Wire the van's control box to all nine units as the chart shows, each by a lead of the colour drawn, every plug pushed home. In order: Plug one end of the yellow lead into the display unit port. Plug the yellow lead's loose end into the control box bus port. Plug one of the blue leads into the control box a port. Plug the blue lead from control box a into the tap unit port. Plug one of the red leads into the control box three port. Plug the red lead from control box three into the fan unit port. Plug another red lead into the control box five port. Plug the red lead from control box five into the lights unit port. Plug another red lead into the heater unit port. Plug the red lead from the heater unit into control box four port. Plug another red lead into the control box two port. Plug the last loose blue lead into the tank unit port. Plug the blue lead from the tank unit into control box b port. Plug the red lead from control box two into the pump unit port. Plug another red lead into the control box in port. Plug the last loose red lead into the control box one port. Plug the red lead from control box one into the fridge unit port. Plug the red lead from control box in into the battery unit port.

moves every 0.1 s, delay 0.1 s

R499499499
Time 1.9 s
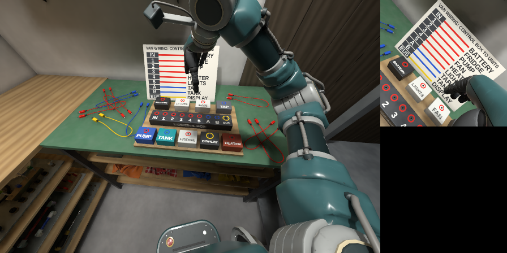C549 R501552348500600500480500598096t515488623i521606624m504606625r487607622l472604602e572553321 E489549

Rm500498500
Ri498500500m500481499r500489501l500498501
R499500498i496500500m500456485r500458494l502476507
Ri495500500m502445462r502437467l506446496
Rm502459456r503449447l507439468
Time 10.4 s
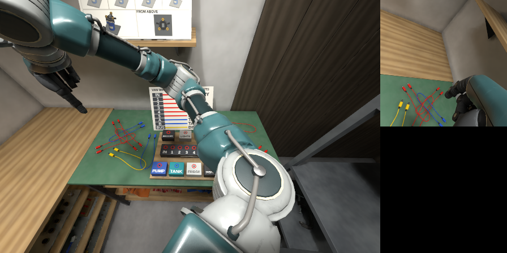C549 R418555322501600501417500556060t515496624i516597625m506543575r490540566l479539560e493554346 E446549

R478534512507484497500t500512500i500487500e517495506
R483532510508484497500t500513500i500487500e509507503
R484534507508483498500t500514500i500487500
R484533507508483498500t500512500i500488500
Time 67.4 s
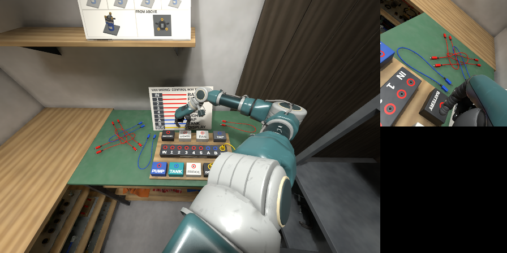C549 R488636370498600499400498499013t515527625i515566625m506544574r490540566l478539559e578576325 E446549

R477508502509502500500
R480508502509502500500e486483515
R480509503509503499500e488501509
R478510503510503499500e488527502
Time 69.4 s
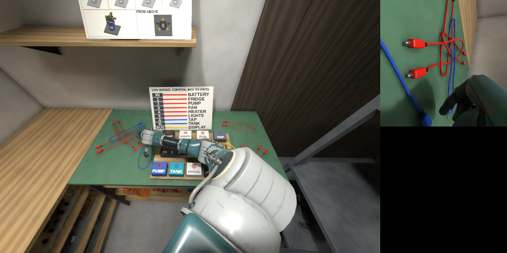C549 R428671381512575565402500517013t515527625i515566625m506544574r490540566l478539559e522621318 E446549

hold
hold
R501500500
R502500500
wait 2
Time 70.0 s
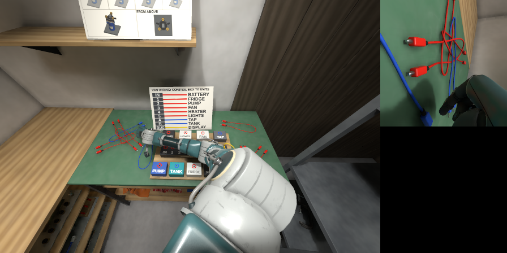C549 R428672382512575565402501517013t515527625i515566625m506544574r490540566l478539559e523621318 E446549

R500499499
hold
R499501498
R497505496501500501500
R497508496
R499510497
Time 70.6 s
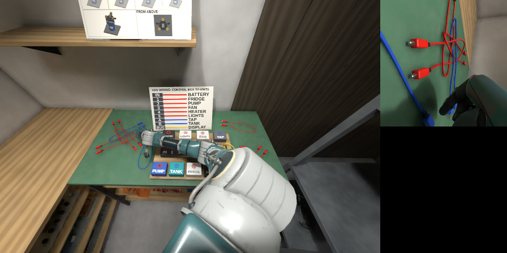C549 R428673381511574566402500517013t515527625i515566625m506544574r490540566l478539559e522621318 E446549

R499508498
R500504499
hold
hold
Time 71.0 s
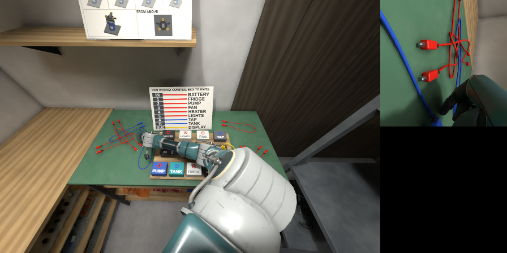C549 R427676381511574566402500517013t515527625i515566625m506544574r490540566l478539559e521622316 E446549

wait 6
R500500499500501499500
hold
hold
hold
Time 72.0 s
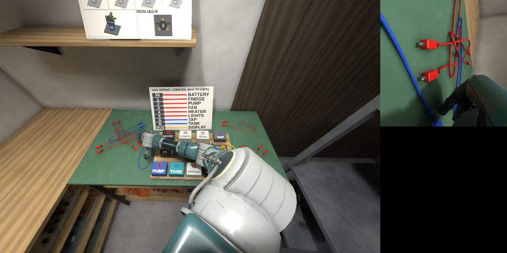C549 R427676381513574566402500518013t515527625i515566625m506544574r490540566l478539559e520622316 E446549

R500499498501499500500t500506500i500496500
hold
Rt500506500i500495500
R501499499500500501500t500506500i500495500
Rt500505500i501495500
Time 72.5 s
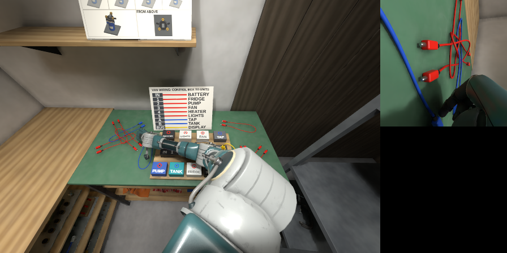C549 R427676381512574566402500517005t515533625i515563625m506544574r490540566l478539559e520622316 E446549

R500499499500500500500t500505500i501495500
Rt501506498i501494498
R500499499t501516494i502485494m500500498r500500498l501500498
R500494499t503526488i504476488m500500497r500500497
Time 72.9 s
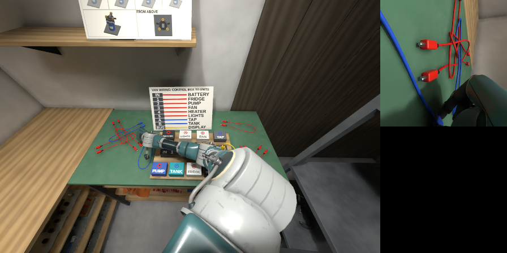C549 R427676381512574566402500517001t515536625i516559626m506544574r490540566l478539559e521622316 E446549

R500487498t503528487i505474487l501501497
R501480498i505473487m500500497r500500497
R501478499m500500497r500500497l501500498
R500485499m500500497l500500498
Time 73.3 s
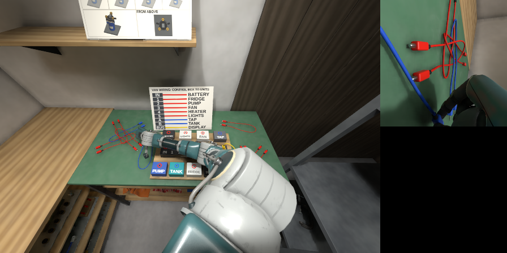C549 R427672381512574566402500517000t515538624i517559625m506544571r490540563l479540556e522621317 E446549

Rm500500497r500500497l500500498
hold
Rt504526488m500500497r500501497l500501498
R500497498i505474488m500500497l500501498
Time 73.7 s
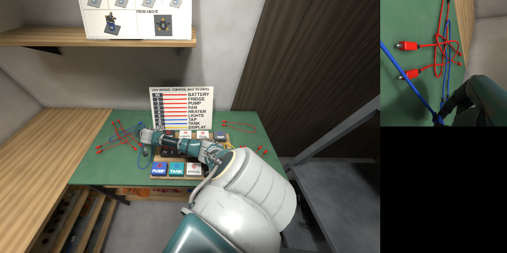C549 R427668381512574566402500517000t515538624i516559625m506544567r490540559l479540554e523620319 E446549

R501485493500499503500
R502471488500499505500t504525489i505475489m500501497r499501498l500501498
R502458484500499508500
R502450482500499511500
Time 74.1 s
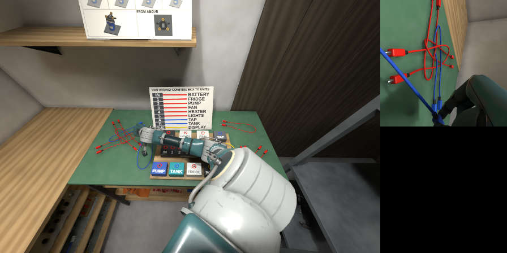C549 R427659378507575566401495516000t515538624i516559625m506545564r490541557l478541551e526620319 E446549

R503448482499498513500t504524490r500502499
R503447483498498514500
R503447484496497515500
R503447485496497516500
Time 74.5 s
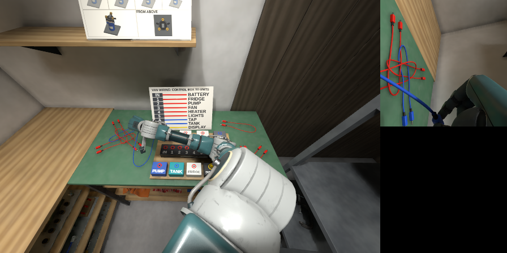C549 R428637370490576564404475514000t515538624i516559625m506545563r490543556l478542551e535618320 E446549

R504447487495497517500
R504448487494497518500
R505449488494497518500
R505449490494496517500
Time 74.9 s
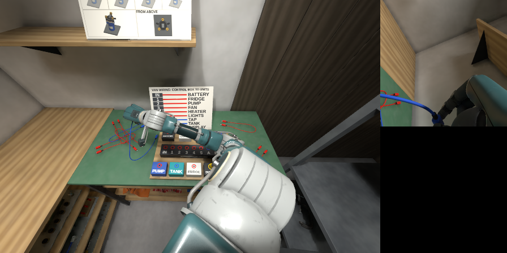C549 R429614365467575557413452513000t515538624i516558625m506545563r490543556l478542551e542615322 E446549

R505449491494496517500
R505449491495496518500
R505449492495496518500
R506448493494497517500
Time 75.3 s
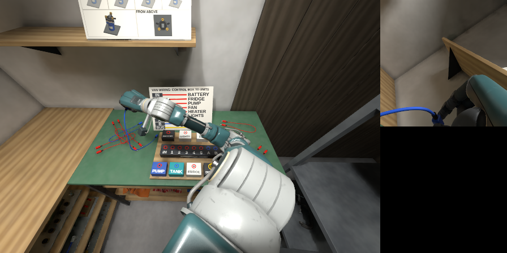C549 R430591361444568548428432513000t515538624i516558625m506545563r490543556l478542551e547612323 E446549

R507447494494497517500
R508447494495497517500
R510447496496498516500
R512447497496498515500
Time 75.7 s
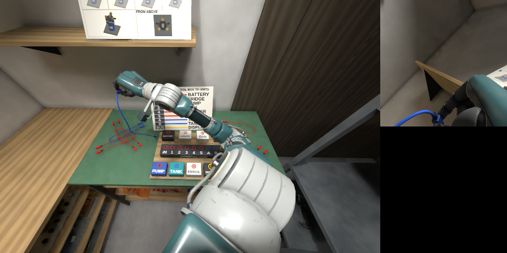C549 R433568359427555540447417517000t515538624i516558625m506545563r490543556l478542551e547610325 E446549

R516449498496499514500
R522451500496500513500
R531457502496501512500
R538464504496501511500
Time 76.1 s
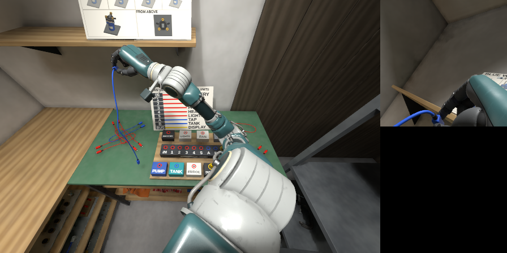C549 R441546359416541536464409522000t515537624i516558625m506545563r490543556l478542551e545608327 E446549

R545474505496502510500
R550482507496503509500
R552490507496504508500
R552495508497504507500
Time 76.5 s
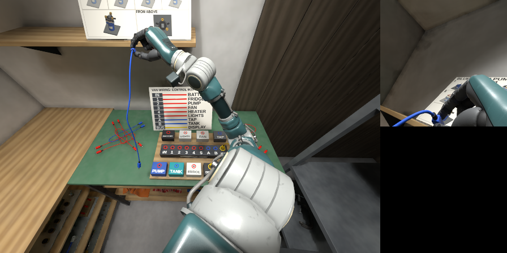C549 R461535363412531537479407529000t515537624i516558625m506545563r490543556l478542551e553608324 E446549

R552498508497505506500
R553499509496505505500
R553500509496506505500t505525489i504477489
R553501509496507505500
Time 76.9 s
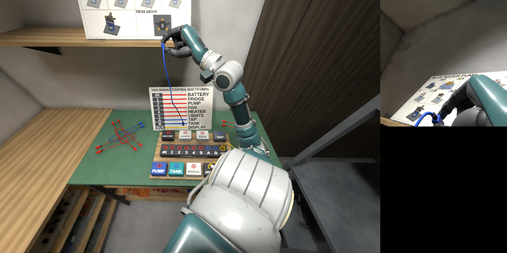C549 R484534367413525541490407535000t515537624i516558625m506545563r490543556l478542551e562613312 E446549

R552502509495507504500
R552501510495507503500
R552500510496507503500
R552500510496508503500t508525489i501476489
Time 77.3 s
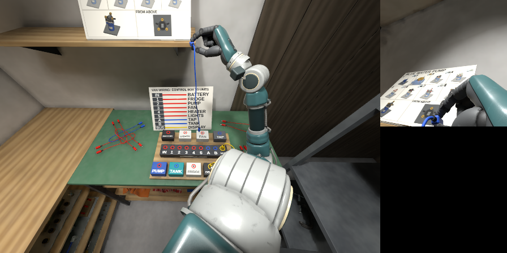C549 R504534372415523548498409541000t514538624i520558625m506545563r490543556l478542551e566616303 E446549

R552500511495508502500
R551500511495508502500
R551500511496509502500i504477490
R551500511496509501500
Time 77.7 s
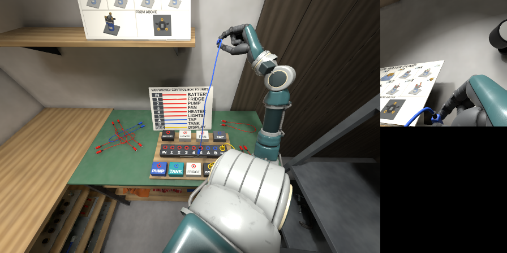C549 R531535378421524557508412547000t518537624i516558625m506545563r490543556l478542551e569616300 E446549

R551499512495509501500
R551499513495509501500t502524489i502476488
R550500513495508501500
R550500513495508501500
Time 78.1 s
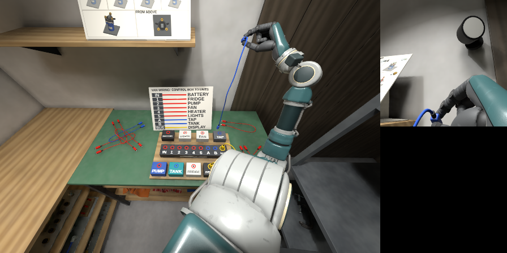C549 R554535384429527565516416552000t518538624i518558625m506545563r490543556l478542551e572613300 E446549

R550500514495508501500
R549501515495508500500
R549502516495508499500i503477490
R547502515495507499500
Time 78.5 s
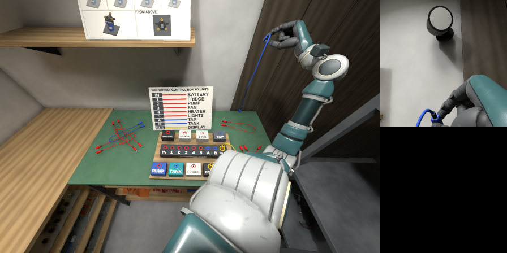C549 R577536391436531570523420556000t517537624i517558625m506545563r490543556l478542551e577607302 E446549

R536502512496505500500
R522502508498503500500
R509501504
hold
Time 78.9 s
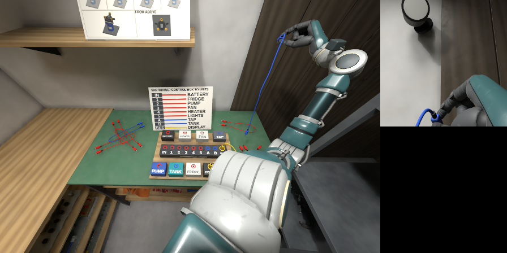C549 R591537396440535572526423558000t517538624i518558625m506545563r490543556l478542551e581601304 E446549

hold
hold
hold
R498500499
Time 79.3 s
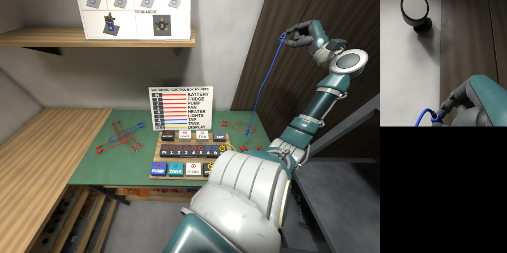C549 R591537396441535573526423558000t517538624i518559625m506545563r490543556l478542551e581601305 E446549

R497500499
Rt503524490i503475489
hold
hold
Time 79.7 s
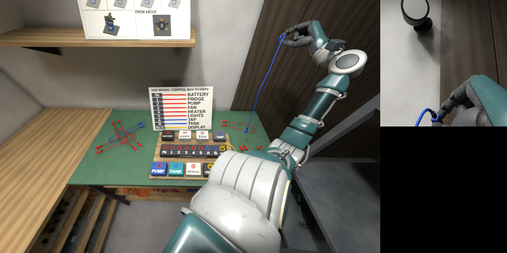C549 R591537396441535573526423558000t517538624i516558625m506545563r490543556l478542551e581601304 E446549

hold
hold
hold
hold
